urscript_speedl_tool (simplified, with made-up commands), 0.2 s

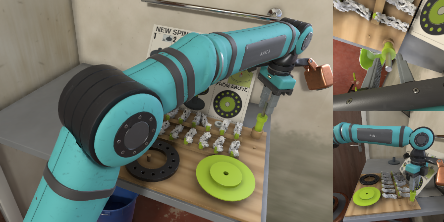R 342 415 668, 0 100 0, -21 0 98, 30. Camera 545, 4 56 83, 100 -7 0

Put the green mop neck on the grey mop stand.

speedl(in_tool([0.001, -0.001, 0.027, 0.00, 0.00, 0.00]), a=5)
rq_move(185)
